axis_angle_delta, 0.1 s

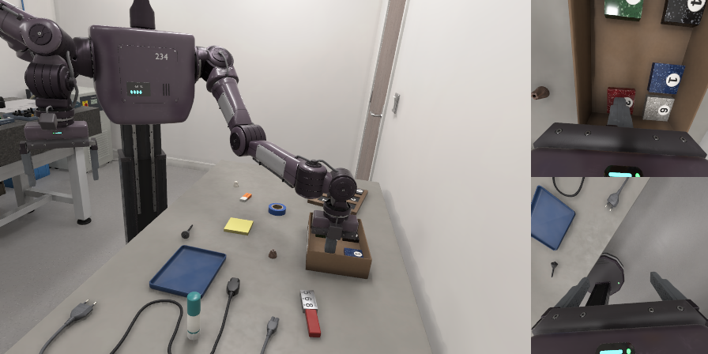R 376 -235 229, 0 0 -100, 0 -100 0, 110. L 622 352 28, 0 0 -100, 59 81 0, 0. Base. Camera 1181 -187 530, -81 47 -36, 47 88 8

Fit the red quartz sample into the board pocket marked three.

right position: 0.0 0.0 0.0
left position: -0.1 0.0 0.7; rotation: -0.29 0.95 0.07 0.2; gripper: 4.0
base: 0.0 0.0 0.0
